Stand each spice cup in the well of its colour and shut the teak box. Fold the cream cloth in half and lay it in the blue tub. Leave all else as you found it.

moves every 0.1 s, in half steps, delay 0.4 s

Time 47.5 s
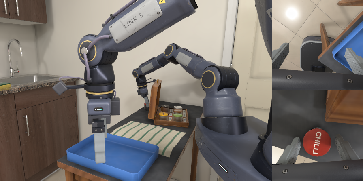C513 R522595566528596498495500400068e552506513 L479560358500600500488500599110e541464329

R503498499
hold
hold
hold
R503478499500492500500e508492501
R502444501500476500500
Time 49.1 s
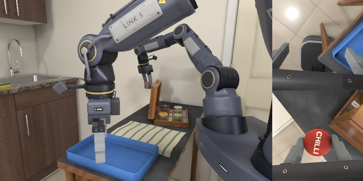C513 R521554567523596515555500416051e561482504 L479560358500600500488500599110e541464329

R583492408500424500500
R581498408498428499500
R578500411498430499500
R577502413498428499500e501466382
R569512418498428499500e516480412
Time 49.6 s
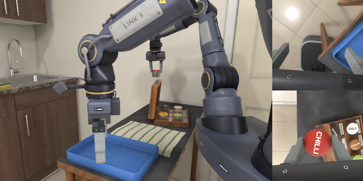C513 R535536553508596527596501471051e577458483 L479560358500600500488500599110e541464329

R544546435498422499500
R521584452500418500500
R491608478500424500500
R472616496501432498500
R465618503501438498500
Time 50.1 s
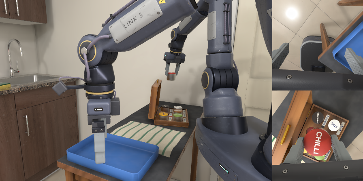C513 R552537532491596527596500529051e580445450 L479560358500600500488500599110e541464329

R468612501500442500500
R472600501500446500500
R478578501502456501500
R483558500502468501500
R490540499500478500500
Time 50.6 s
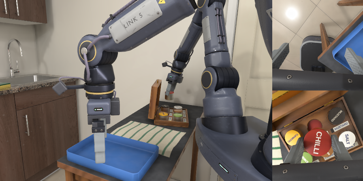C513 R549565526477596515557500582051e579450467 L478560358500600500488500599110e541464329

R494518498
hold
hold
hold
R502504501
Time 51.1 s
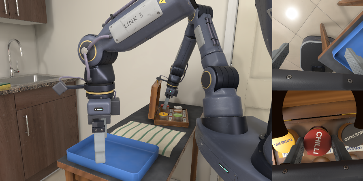C513 R543586527474596506524500597051e575461487 L479560358500600500488500599110e541464329

R502510501
R500518500
R501524498502498501500
R503522499
R503514499
R503506499
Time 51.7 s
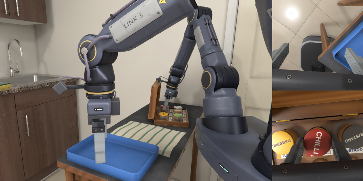C513 R543588527474596506523500597051e574463489 L479560358500600500488500599110e541464329

hold
hold
hold
hold
R501500498500500500517
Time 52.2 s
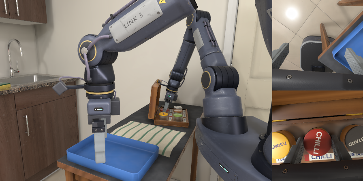C513 R543593527473596506522500598051e575466493 L479560358500600500488500599110e541464329

hold
hold
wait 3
R505478498
R510446497
R514414496
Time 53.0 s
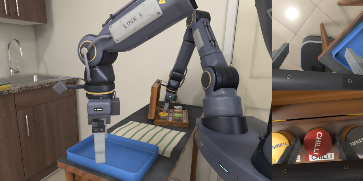C513 R543593527473596506522500598068e574466493 L479560358500600500488500599110e541464329

R517394495
R517386495
R520378496
R518378496
R514378496498500499500
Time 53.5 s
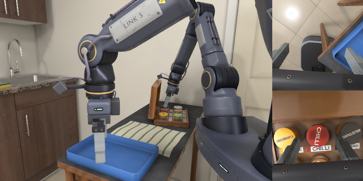C513 R545580527473596506522500598068e576459485 L479560358500600500488500599110e541464329

R503380499499500497500
R487388502498500493500e505488455
R466426507496500488500e496498492
R447478511496500486500
R443514512496500486500
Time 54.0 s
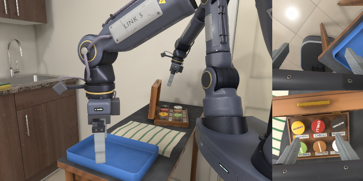C513 R548548526474596506522500598068e580448461 L479560358500600500488500599110e541464329

R454520509497500490500
R473512505499500496500
R491504501501500498500
hold
hold
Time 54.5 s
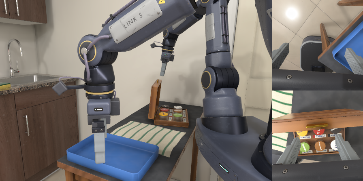C513 R538537528484599504522500598068e580448461 L478560358500600500488500599110e541464329

hold
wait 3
R501518498
R498536499
R497538501
R498526499
